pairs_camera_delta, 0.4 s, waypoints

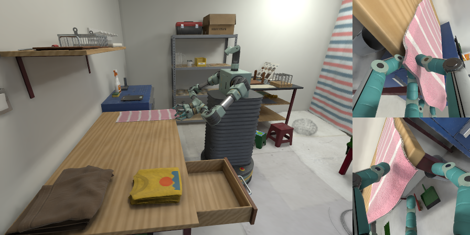R -9 -49 1690, -93 37 -5, 32 85 43, 75, tips 0 -47 146, 39 23 146, -39 23 146. L 1 -4 1513, -95 29 13, -32 -87 -37, 1, tips 0 16 144, 5 -1 142, -4 0 140. Base. Camera 1379, -1 -92 -39

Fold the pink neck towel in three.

R: position x=-4 y=-3 z=-2 grip=-10 thumb thumb_x=+0 thumb_y=+4 thumb_z=+0 index index_x=-2 index_y=-2 index_z=+0 middle middle_x=+3 middle_y=-2 middle_z=+1 | L: position x=+0 y=+0 z=+0 grip=+10 thumb thumb_x=+0 thumb_y=-19 thumb_z=-11 index index_x=-21 index_y=+10 index_z=-17 middle middle_x=+19 middle_y=+8 middle_z=-14 | base forward=+0 left=+0 turn_left=+0.0
